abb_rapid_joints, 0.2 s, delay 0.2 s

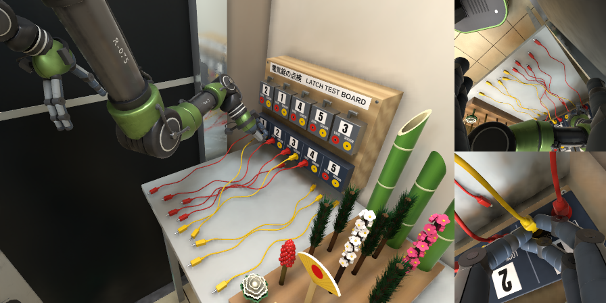R joints 27 12 79 -42 -91 -17, 511 -576 900, 38 -61 -70, 92 19 33, 0, tips 0 -6 143, 12 12 147, -12 -6 140. L joints -60 -2 140 -25 -94 -144, 309 -90 1113, 8 -22 -97, 96 -26 14, 126, tips 0 75 145, 12 -74 147, -12 -74 147. Torso joints 727. Base. Camera -282 -404 1370, 83 -4 -56, -5 -100 0
T_ROB_R: MoveAbsJ [26.6,12.3,78.7,-41.7,-91.3,-16.9], vmax, fine, tool0;
T_ROB_R: g_MoveTo 0.0;
T_ROB_R: Set_thumb [0.0,-6.4,142.7];
T_ROB_R: Set_index [11.5,12.1,146.5];
T_ROB_R: Set_middle [-11.5,-5.8,140.1];
T_ROB_L: MoveAbsJ [-59.8,-1.9,139.7,-24.6,-93.8,-144.1], vmax, fine, tool0;
T_ROB_L: g_MoveTo 126.1;
T_ROB_L: Set_thumb [0.0,75.2,145.4];
T_ROB_L: Set_index [11.5,-74.1,146.5];
T_ROB_L: Set_middle [-11.5,-74.1,146.5];
Set_torso [727.1];
Set_base [0.0,0.0,0.0];

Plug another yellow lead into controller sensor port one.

T_ROB_R: MoveAbsJ [26.4,11.9,79.6,-41.8,-91.6,-16.7], vmax, fine, tool0;
T_ROB_R: Set_thumb [0.0,-8.9,143.2];
T_ROB_R: Set_index [11.5,14.5,146.9];
T_ROB_R: Set_middle [-11.5,-3.5,140.6];
T_ROB_L: MoveAbsJ [-60.0,-2.0,139.8,-24.8,-93.8,-144.0], vmax, fine, tool0;
Set_base [0.1,-0.2,0.0];
